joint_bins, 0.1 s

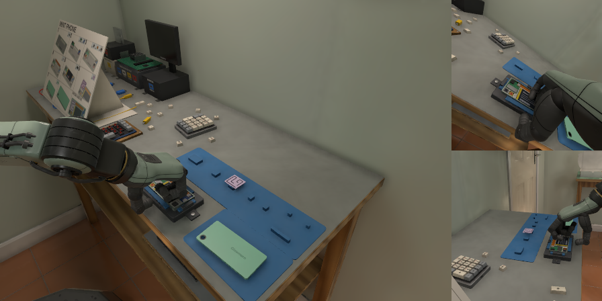R joints 66 -11 106 35 -74 -55, 340 -268 10, 7 6 -100, 97 -23 5, 23, tips 22 26 129, 23 83 126, 8 53 89, -13 48 80. Torso joints 731. Camera 40 -660 461, 67 48 -56, 58 -82 -2

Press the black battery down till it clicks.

128 127 137 127 122 132 59 128 129 128 128 126 127 128 128 128 128 128 128 128
